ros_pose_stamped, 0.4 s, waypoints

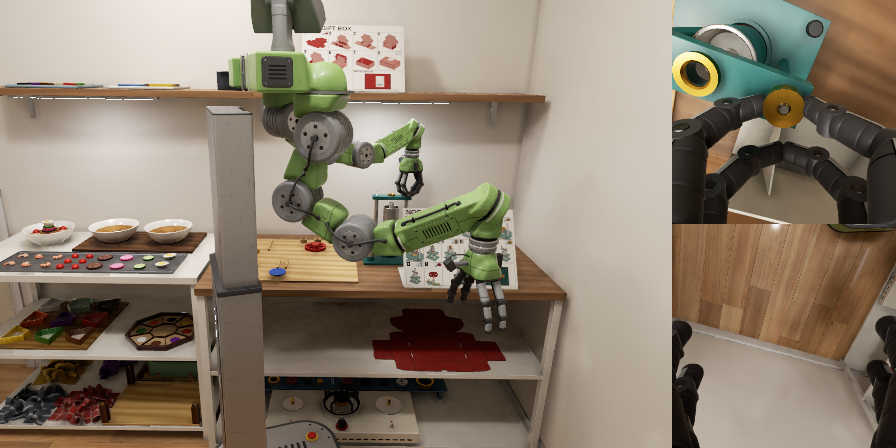R 379 -422 1014, 0 0 -100, 0 100 0, 126, tips 18 -74 147, 18 74 147, -18 74 147, -18 -74 147. L 643 434 1070, 0 0 -100, 100 3 0, 19, tips 19 17 145, 18 -18 145, -18 -5 141, -18 4 140. Base. Camera -233 -1230 1522, 31 90 -30, 95 -32 1
right_pose: {position: {x: 0.3790, y: -0.4223, z: 1.0139}, orientation: {x: 0.000, y: -1.000, z: -0.001, w: 0.001}}
right_gripper: {position: 0.1261}
right_thumb: {thumb_x: 0.0184, thumb_y: -0.0738, thumb_z: 0.1467}
right_index: {index_x: 0.0184, index_y: 0.0737, index_z: 0.1467}
right_middle: {middle_x: -0.0184, middle_y: 0.0737, middle_z: 0.1467}
right_ring: {ring_x: -0.0184, ring_y: -0.0737, ring_z: 0.1467}
left_pose: {position: {x: 0.6431, y: 0.4337, z: 1.0700}, orientation: {x: -0.697, y: -0.717, z: -0.001, w: 0.001}}
left_gripper: {position: 0.0194}
left_thumb: {thumb_x: 0.0187, thumb_y: 0.0173, thumb_z: 0.1450}
left_index: {index_x: 0.0184, index_y: -0.0182, index_z: 0.1453}
left_middle: {middle_x: -0.0184, middle_y: -0.0046, middle_z: 0.1405}
left_ring: {ring_x: -0.0184, ring_y: 0.0045, ring_z: 0.1404}
base: {forward: 0.0000, left: 0.0000, turn_left: 0.000}

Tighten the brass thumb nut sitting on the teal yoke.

right_pose: {position: {x: 0.3789, y: -0.4224, z: 1.0145}, orientation: {x: 0.000, y: -1.000, z: 0.000, w: 0.001}}
left_pose: {position: {x: 0.6298, y: 0.4381, z: 1.0700}, orientation: {x: -0.912, y: -0.409, z: -0.001, w: 0.004}}
left_gripper: {position: 0.0051}
left_thumb: {thumb_x: 0.0184, thumb_y: -0.0191, thumb_z: 0.1223}
left_index: {index_x: 0.0184, index_y: 0.0310, index_z: 0.1090}
left_middle: {middle_x: -0.0184, middle_y: 0.0290, middle_z: 0.1130}
left_ring: {ring_x: -0.0184, ring_y: -0.0291, ring_z: 0.1128}
base: {forward: -0.0001, left: 0.0005, turn_left: 0.000}
